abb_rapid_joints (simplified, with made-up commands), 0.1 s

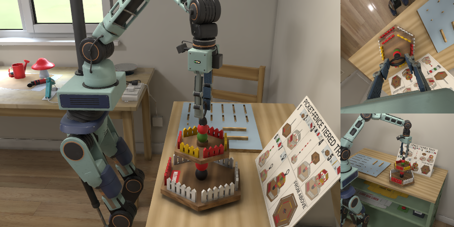R joints 12 41 -48 78 31 75 140, 451 -371 288, 0 1 -100, 37 93 1, 52. Torso joints 399. Base. Camera 445 -1337 701, -9 91 -41, 100 9 -2
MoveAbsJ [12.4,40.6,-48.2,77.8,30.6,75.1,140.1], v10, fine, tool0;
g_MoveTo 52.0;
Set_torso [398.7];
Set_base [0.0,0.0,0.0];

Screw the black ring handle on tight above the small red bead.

MoveAbsJ [10.2,41.9,-52.6,78.5,34.1,75.7,159.8], v200, fine, tool0;
g_MoveTo 41.2;
Set_base [-0.2,0.0,0.0];
